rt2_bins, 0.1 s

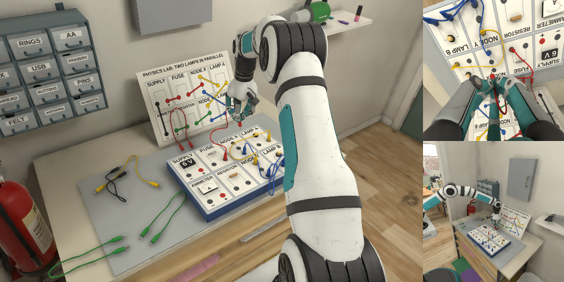R 668 -295 195, -1 2 -100, 92 38 0, 2, tips 0 -5 144, 9 -1 146, 6 10 147, -5 10 147, -8 0 146. Base. Camera -35 255 811, 66 -41 -63, -52 -85 1

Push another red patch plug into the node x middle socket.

0 128 127 116 128 127 131 255 128 128 128 128 128 128 128 128 128 128 128 128 128 128 128 128 128 128
